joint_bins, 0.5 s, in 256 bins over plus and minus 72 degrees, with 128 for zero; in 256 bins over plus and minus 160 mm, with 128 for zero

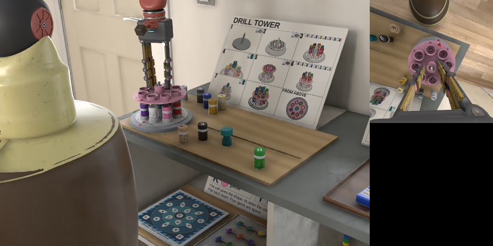R joints -24 19 36 89 0 37 2, 545 231 138, 0 -1 -100, -38 93 0, 40. Torso joints 305. Base. Camera -297 -745 550, 64 66 -40, 71 -71 -5

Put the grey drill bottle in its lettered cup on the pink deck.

128 124 126 129 128 133 128 77 128 128 128 128
